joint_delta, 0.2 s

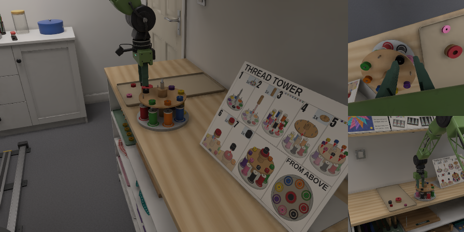R joints 0 36 105 0 39 3, 828 0 942, 0 0 -100, 5 100 0, 36. Torso joints 597. Base. Camera 535 -995 1369, 34 81 -48, 92 -39 0

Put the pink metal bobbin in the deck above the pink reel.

R471505513500483529500 B500500500
